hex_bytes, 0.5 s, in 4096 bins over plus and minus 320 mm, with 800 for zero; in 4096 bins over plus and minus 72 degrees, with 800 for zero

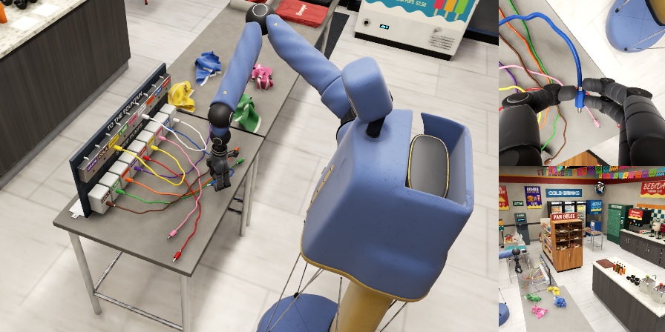R -23 1401 1288, -1 100 0, 43 1 -90, 8, tips 0 -19 158, 15 9 160, -15 14 160. Base. Camera 1547, 5 71 71, 100 -8 0

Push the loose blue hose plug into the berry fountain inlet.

94E5AE65A7FD7FD9C9FFF800800800800800800800800800800800800
